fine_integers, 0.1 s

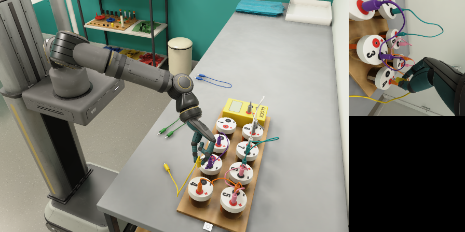R 628 -163 143, -1 -63 -77, 100 -2 -1, 0, tips 15 31 104, 14 51 106, 6 38 53. Base. Camera 768 -670 730, -30 71 -63, 92 38 -1
62838,-16267,14338,18408,18134,-6648,40,1475,3104,10439,1415,5056,10592,583,3753,5292,0,0,0

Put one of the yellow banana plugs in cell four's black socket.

65062,-17619,12393,18250,18244,-6477,41,1542,4559,9871,1605,3451,9974,580,3757,5287,16,-5,-1
